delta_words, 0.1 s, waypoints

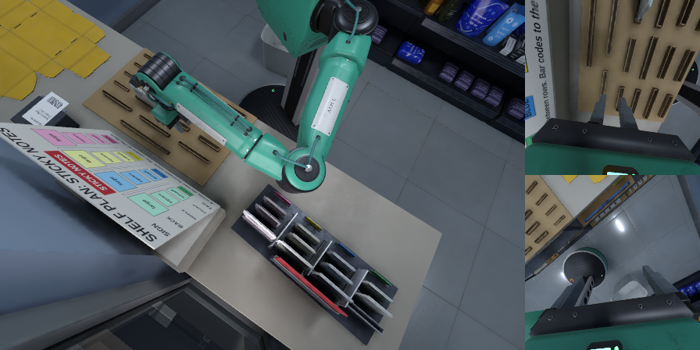R -344 456 1000, 0 100 0, -51 0 86, 110. L -184 662 374, 1 100 0, 56 -1 83, 24. Base. Camera 795, 7 94 32, 100 -8 0

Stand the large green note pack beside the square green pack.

R right 0 tipaway 0 L left 59 down 5 away 53 cw 1 tipleft 1 B500500500
